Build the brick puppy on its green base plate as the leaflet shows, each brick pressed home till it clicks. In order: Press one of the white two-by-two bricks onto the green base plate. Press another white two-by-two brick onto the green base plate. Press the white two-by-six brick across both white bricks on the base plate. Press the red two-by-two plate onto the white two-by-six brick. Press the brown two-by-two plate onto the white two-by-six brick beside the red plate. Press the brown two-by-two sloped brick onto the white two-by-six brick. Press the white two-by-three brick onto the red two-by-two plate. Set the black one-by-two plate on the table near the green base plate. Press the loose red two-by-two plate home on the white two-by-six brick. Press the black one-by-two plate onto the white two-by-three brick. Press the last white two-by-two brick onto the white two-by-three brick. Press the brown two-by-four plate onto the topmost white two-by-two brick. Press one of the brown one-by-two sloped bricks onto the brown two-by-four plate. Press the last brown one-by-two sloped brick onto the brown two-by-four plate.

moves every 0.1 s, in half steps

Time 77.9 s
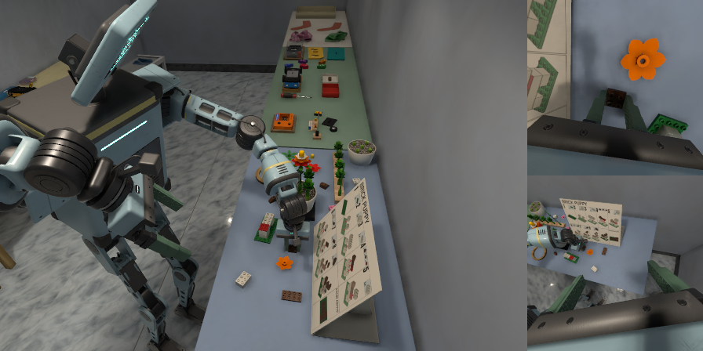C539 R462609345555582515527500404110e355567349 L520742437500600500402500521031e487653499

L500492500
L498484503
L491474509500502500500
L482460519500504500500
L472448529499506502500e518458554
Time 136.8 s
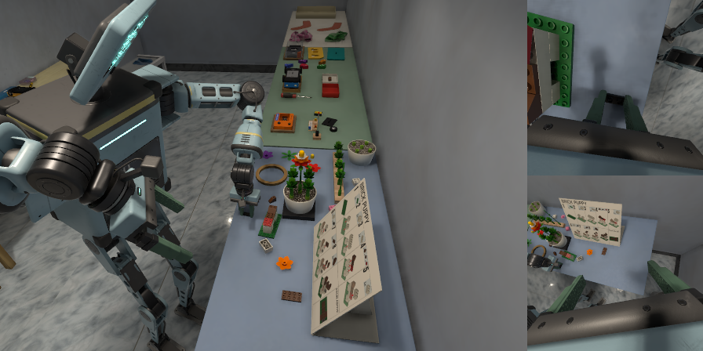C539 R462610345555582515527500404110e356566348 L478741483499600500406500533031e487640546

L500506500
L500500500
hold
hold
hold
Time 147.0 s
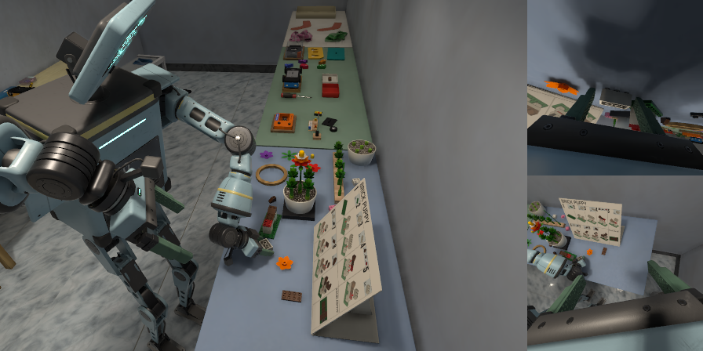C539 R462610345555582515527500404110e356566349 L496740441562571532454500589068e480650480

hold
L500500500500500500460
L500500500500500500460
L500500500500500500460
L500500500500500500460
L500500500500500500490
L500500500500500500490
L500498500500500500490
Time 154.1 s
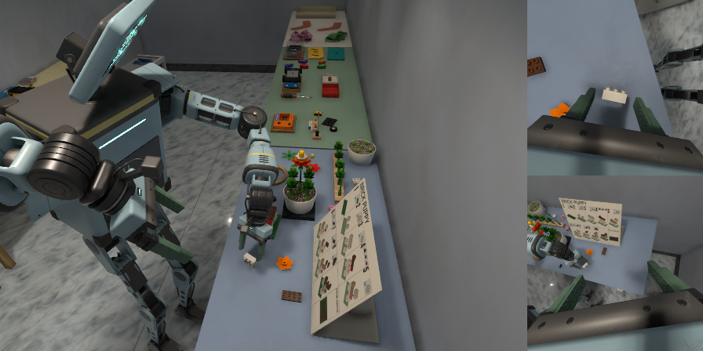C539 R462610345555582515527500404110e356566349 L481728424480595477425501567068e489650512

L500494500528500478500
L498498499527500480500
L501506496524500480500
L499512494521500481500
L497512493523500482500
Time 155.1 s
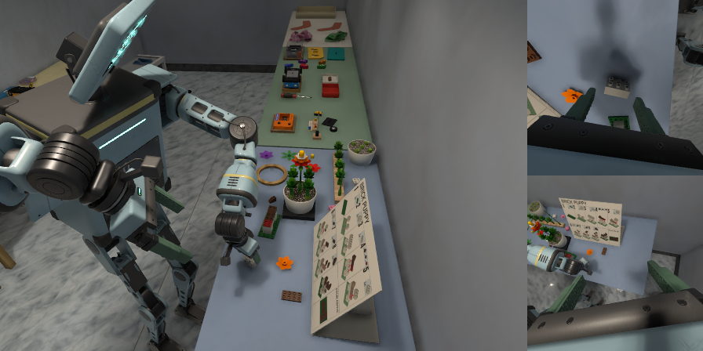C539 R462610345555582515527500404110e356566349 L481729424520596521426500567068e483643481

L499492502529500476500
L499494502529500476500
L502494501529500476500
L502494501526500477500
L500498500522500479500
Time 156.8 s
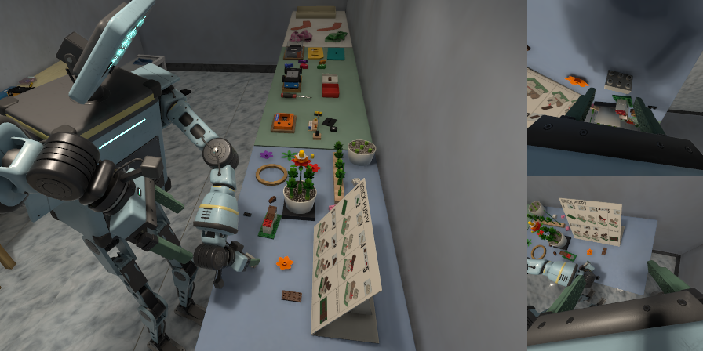C539 R462610345555582515527500404110e356566349 L481730424548571552426500567068e465649460

L501506506
L500508503
L499510502
L500510500
L500510500
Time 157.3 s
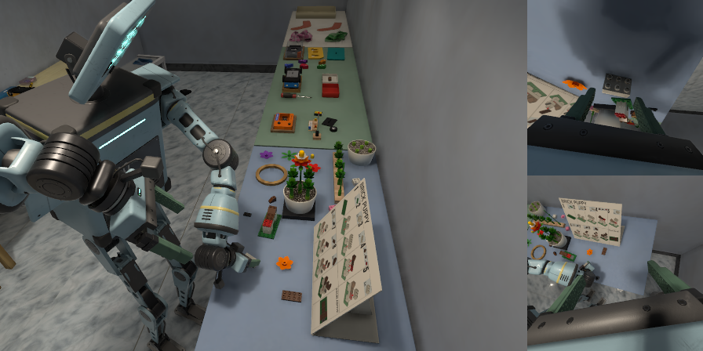C539 R462610345555582515527500404110e356566349 L481733425547571552426499568068e465650460

L500512500
L500512500
L500510500
L500510500
L500510500
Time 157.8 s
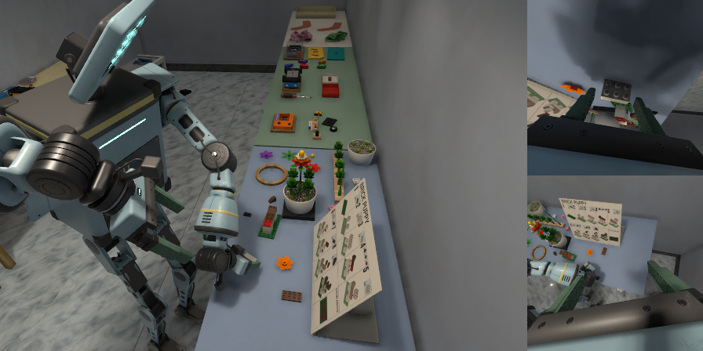C539 R462610345555582515527500404110e356566349 L481736425547571552426499568068e463653460

L500510500
L500510500
L500512500
L500512500e495516504
L500510500e495520507
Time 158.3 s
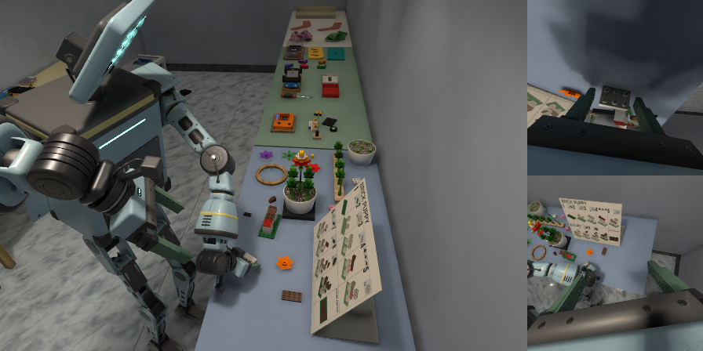C539 R462610345555582515527500404110e356566349 L481738425547571552426499568068e462655460

L502508501
L500506500
L500504500
L500502500
hold
hold
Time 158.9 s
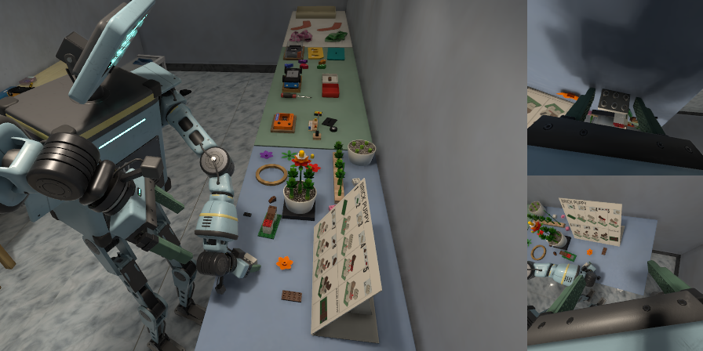C539 R462610345555582515527500404110e356566349 L481740425547571552426499568068e461657461

L500500500500500500460
L500500500500500500460
L500500500500500500460
L500500500500500500460
L500500500500500500490
L500498500500500500490
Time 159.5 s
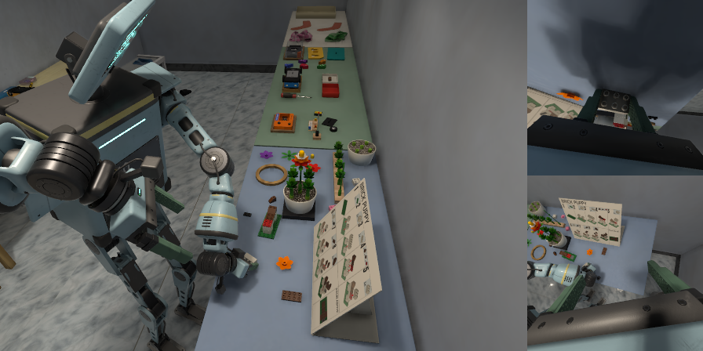C539 R462610345555582515527500404110e356566349 L481740425547571552426499568047e461657461

L500494500500500500490
L500488500
L500482500499500502500
L500480500494500505500
L500480500488498511500
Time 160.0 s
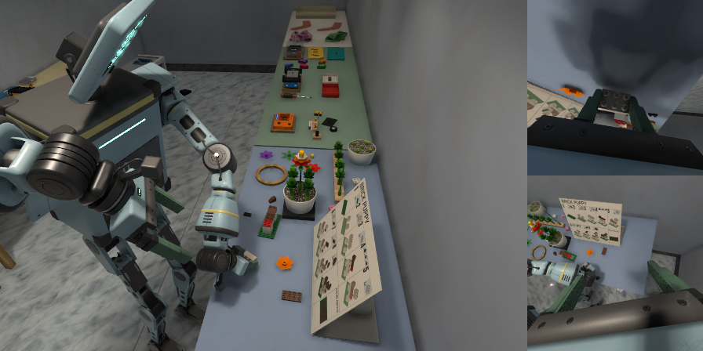C539 R462610345555582515527500404110e356566349 L481736425546573551426500568047e465654462

L500486500481496516500
L500494503477494518500
L500500503475494522500
L500502500472496522500
L500502500472496522500
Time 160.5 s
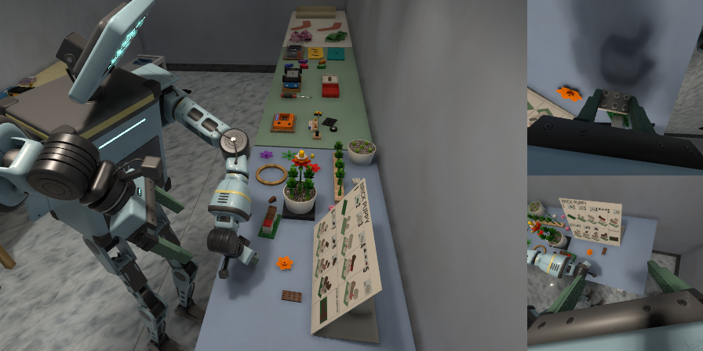C539 R462610345555582515527500404110e356566349 L481734425529589535424500565047e477649474

L499502502472494522500
L500504500472494522500
L500504500471496521500
L500502500471496521500
L500502500471496521500
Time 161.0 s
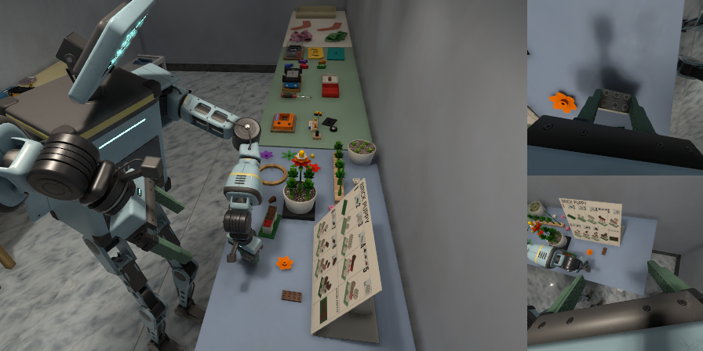C539 R462610345555582515527500404110e356566349 L481735425508599510421500561047e485649491

L500502500471494521500
L500500500471494521500
L498500499471496521500
L501500498471496521500
L500500500471496521500
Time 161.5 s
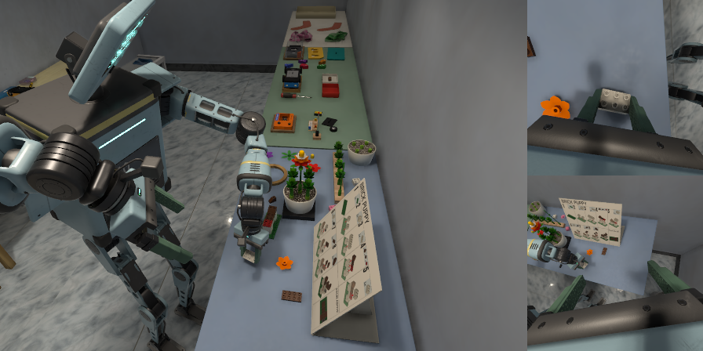C539 R462610345555582515527500404110e356566349 L481735425488598483418500557047e488653507

L502500501469494520500
L502500501470494518500
L501498498470496518500
L501498498468496517500
L503500500468494517500
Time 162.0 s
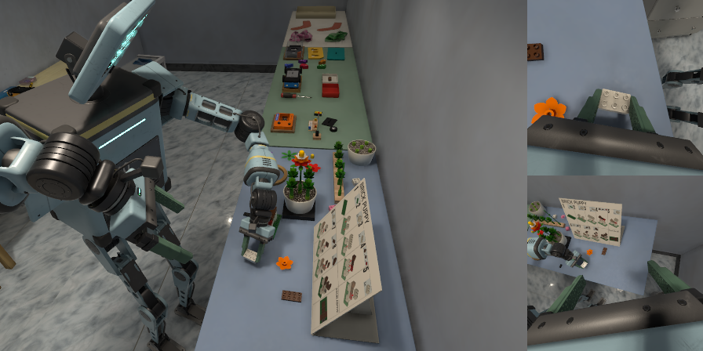C539 R462610345555582515527500404110e356566349 L481734425473587458416500553047e485660521

L502504501474494516500
L502508501478496514500
L500512500483498510500
L500514500489498505500
L501510498493498503500
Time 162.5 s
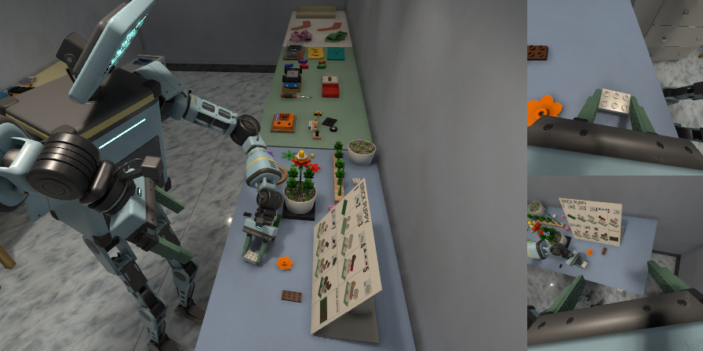C539 R462610345555582515527500404110e356566349 L482736425465571439413500550047e481667527

L500508500
hold
hold
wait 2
L500502500
L500506500
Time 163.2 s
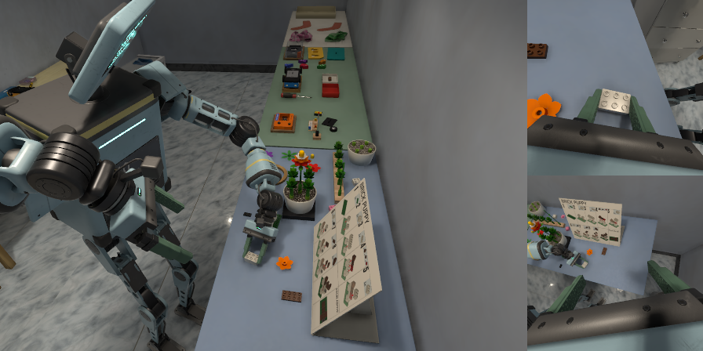C539 R462610345555582515527500404110e356566349 L482737425465570438413500549047e480668527

L498510499
L498510499
L500510500
L500500500
L499500502
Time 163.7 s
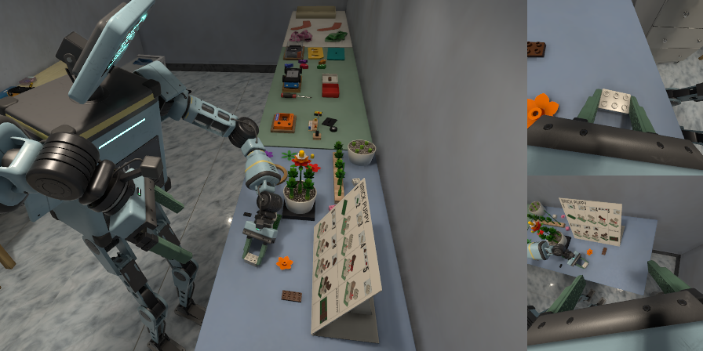C539 R462610345555582515527500404110e356566349 L481739424465570438413500549047e480669527

hold
L502500501
hold
hold
L500500500500502500521
hold
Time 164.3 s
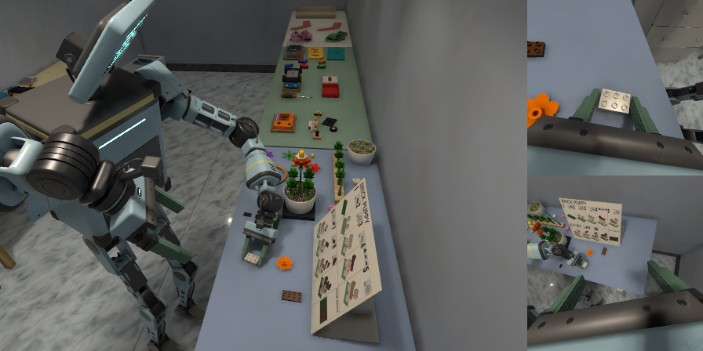C539 R462610345555582515527500404110e356566349 L482739425464570438413500550062e480669527

L500500500
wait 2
L500498500
L500494500
L500486500503498500500
L500480500503496500500
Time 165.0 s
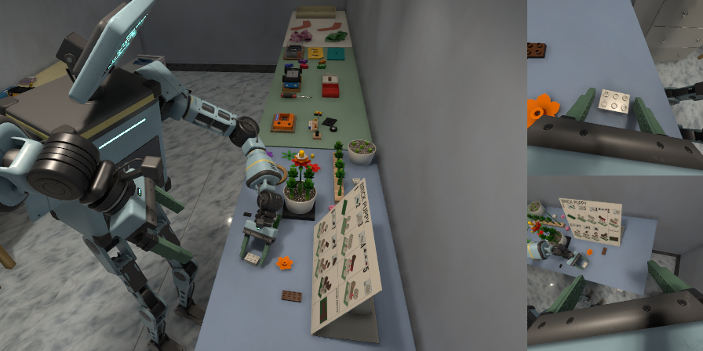C539 R462610345555582515527500404110e356566349 L482737425465571439413500550068e480668527

L501476498503490500500
L503476500504484498500
L506482499508478496500
L504490498510472497500
L503494500510468497500
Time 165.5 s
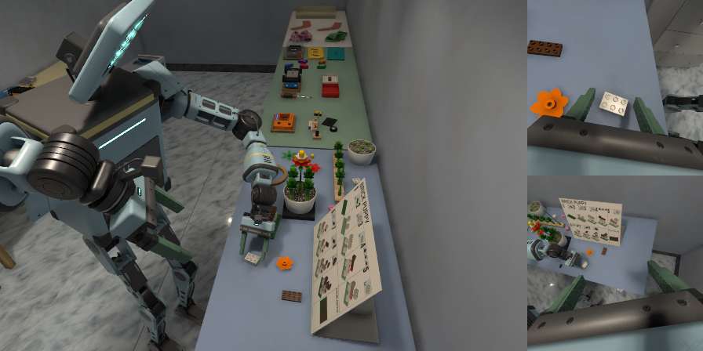C539 R462610345555582515527500404110e356566349 L482732424477575438406500534068e483662530

L503496500511468498500
L503496500511468498500
L503496500511466498500
L503498502512466501500
L503498502512466501479
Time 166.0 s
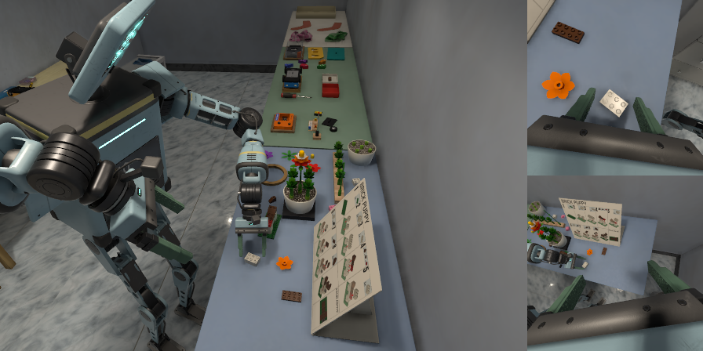C539 R462610345555582515527500404110e356566349 L483731425497582443400499504068e484661530

L502496501512466501500
L502496501512466501500
L503496502509466501500e499508484
L502498501510466502500
L499500502512466504500
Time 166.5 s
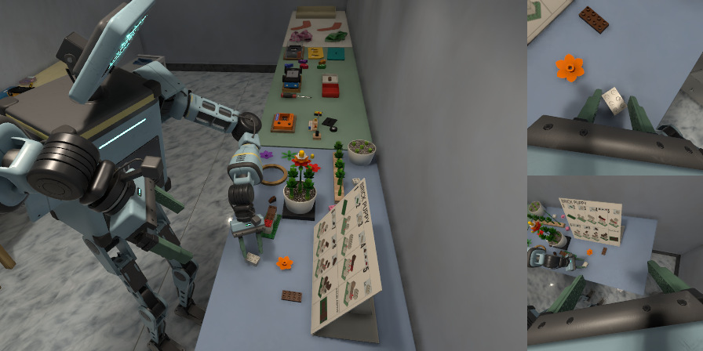C539 R462610345555582515527500404110e356566349 L484730425513587453404499472047e483664526

L497500500509468504500
L496500502509468504500
L496498502511468505500
L497498500510468507500
L496500502510466507500
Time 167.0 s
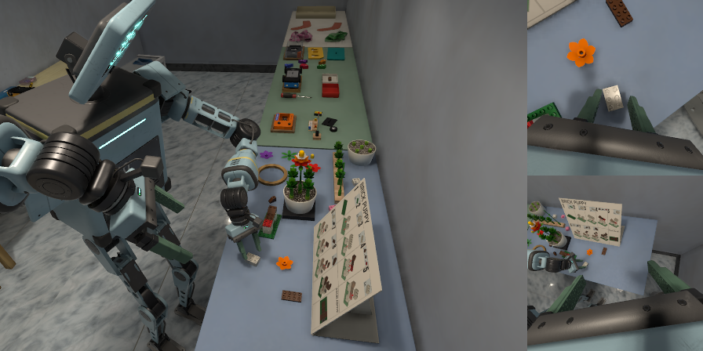C539 R462610345555582515527500404110e356566349 L483730425521592467418499443047e481668520

L495498504510466507500
L496496502507468507500
L496500502507468507500
L496500502507468507500
L496504502507472507500
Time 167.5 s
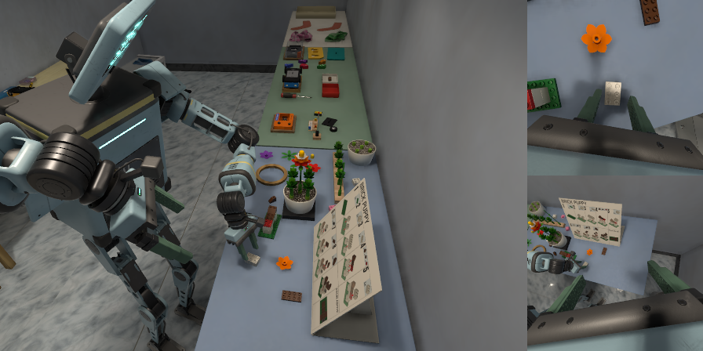C539 R462610345555582515527500404110e356566349 L482729426522596482439499420047e479670513

L497510500505478506500
L497512500503486502500
L499512502502492501500
L499510502
L500506500
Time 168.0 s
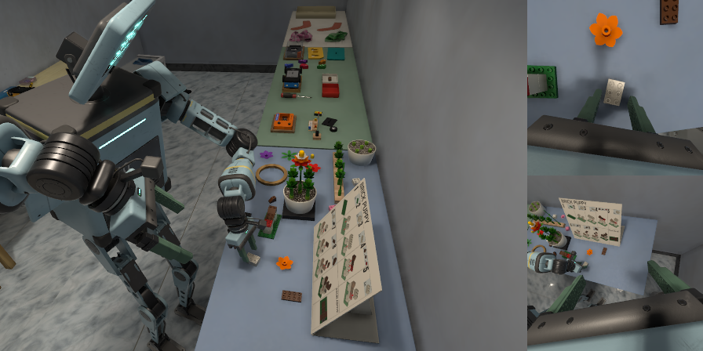C539 R462610345555582515527500404110e356566349 L482732427521597488450500413047e478672511

L500504500
hold
hold
hold
L502506501
L502512501
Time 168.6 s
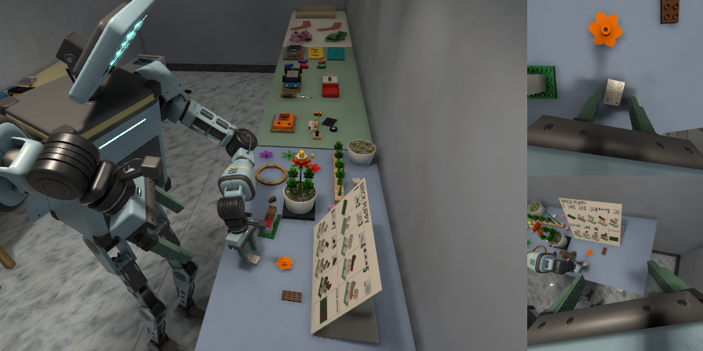C539 R462610345555582515527500404110e356566349 L482733427521597487450500414047e478673511

L500522503502500501500
L502526501
L502520501
L500510500
L500504500
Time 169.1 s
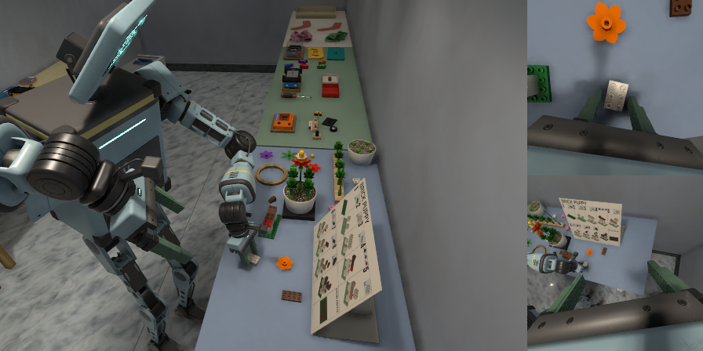C539 R462610345555582515527500404110e356566349 L482738427521597488450500414047e477674510

hold
L500500500500500500460
L500500500500500500460
L500500500500500500461
hold
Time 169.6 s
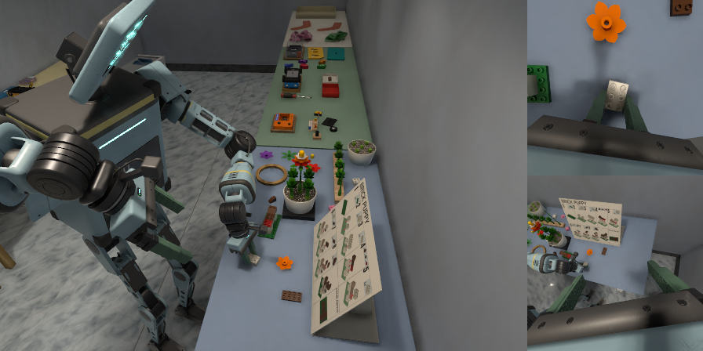C539 R462610345555582515527500404110e356566349 L482739427521597488450500414030e476674510

hold
L500498500
L500494500
L502484501500502500500
L502476504500506500500
L505470511500514500500
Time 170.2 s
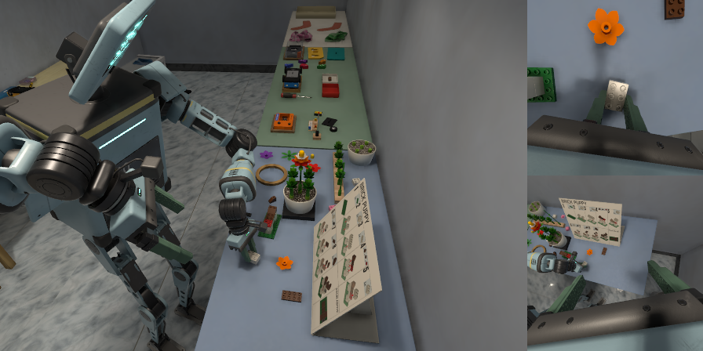C539 R462610345555582515527500404110e356566349 L482735428520597487447500415030e478673511

L507468515500520500500e520472524
L508468520499528502500
L510468524500534500500
L509472526502536501500
L510472527502536501500
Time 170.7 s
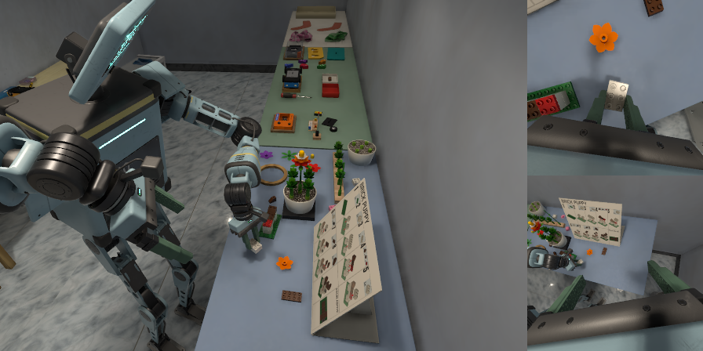C539 R462610345555582515527500404110e356566349 L485726434516597482424500435030e483665520

L512476528500536500500
L512478528499536502500
L511484532500538503500
L515488535500538500500
L513492536500536500500
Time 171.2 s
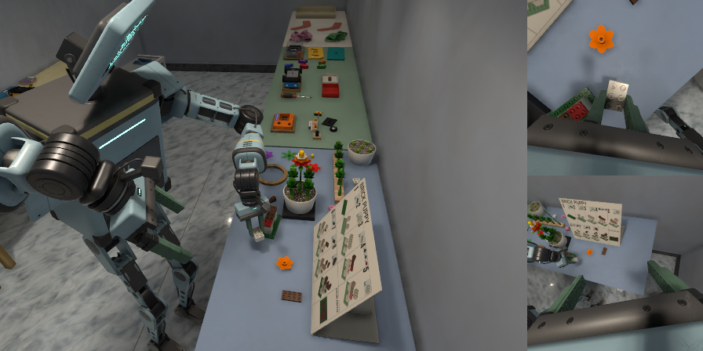C539 R462610345555582515527500404110e356566349 L488721443508597477406500465030e485659531

L512494538500536500500
L513494536500536500500
L513494536500538500500
L515494538502538501500
L514496539502536501500
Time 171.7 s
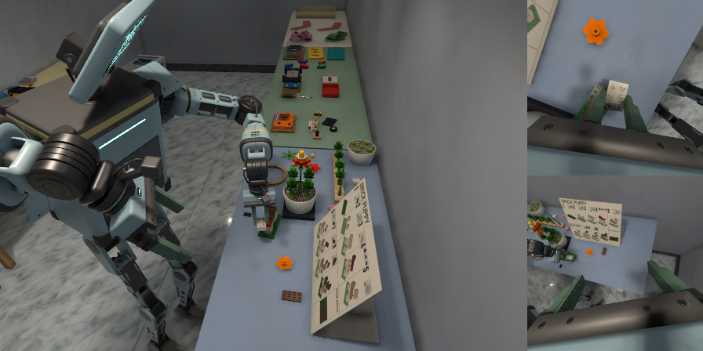C539 R462610345555582515527500404110e356566349 L493720453500597476400500500030e484653541

L514496539500536500500
L512498538500536500500
L511502532500532500500
L510508527500526500500
L508512520500518500500
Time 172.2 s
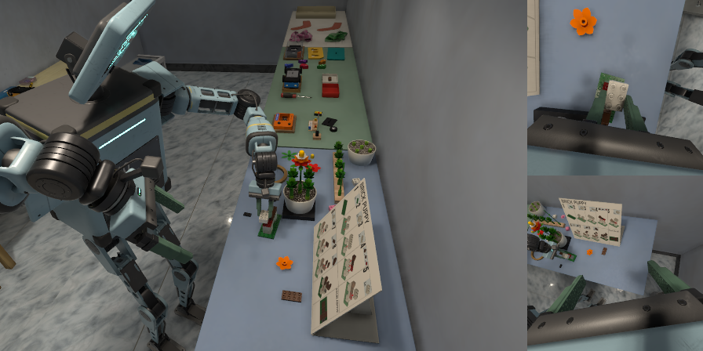C539 R462610345555582515527500404110e356566349 L496720461494597477404500527030e483650548

L504514512502510501500
L501510506
L500506500500502500500
hold
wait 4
L501500498
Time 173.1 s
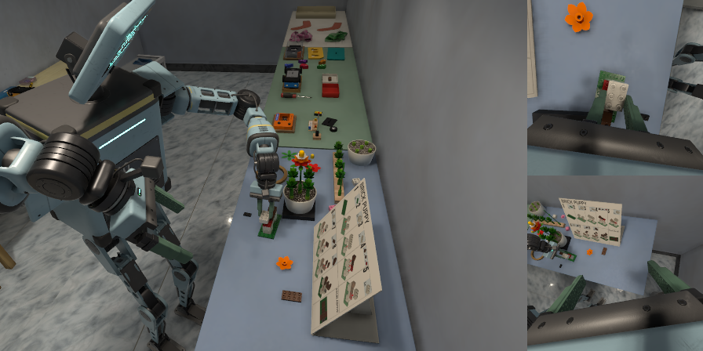C539 R462610345555582515527500404110e356566349 L496722463492597477405500532030e483651549

L502500494
L503500492
L503502492
L503502492
L503502492
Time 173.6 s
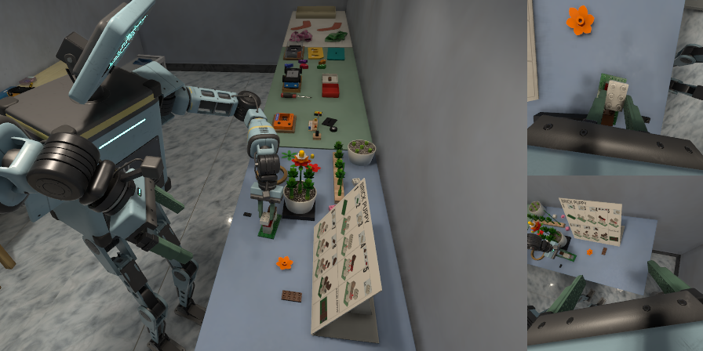C539 R462610345555582515527500404110e356566349 L497723461492597477405500532030e483651547

L503502492500502500500
L503504492
L505506493
L502508497
L500510500
